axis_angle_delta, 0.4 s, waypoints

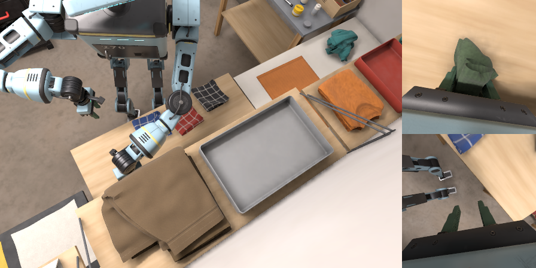R 325 -146 865, 0 19 -98, 100 0 -1, 41. L 596 3 774, 2 -3 -100, -50 87 -4, 51. Base. Camera 857 186 1988, -35 11 -93, 4 99 10

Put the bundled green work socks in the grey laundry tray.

right position: 0.0 0.0 0.0; rotation: -0.62 -0.09 -0.78 0.2
left position: -0.1 0.1 -0.2; gripper: 4.7
base: 0.0 0.0 0.0
